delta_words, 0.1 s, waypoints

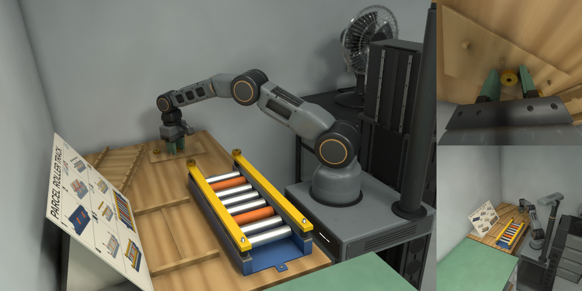R -208 594 1293, 1 100 0, -58 0 -82, 37. Base. Camera 616, -3 42 91, 100 8 0

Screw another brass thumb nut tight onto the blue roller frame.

R right 0 tipaway 0 close 35 B500500500
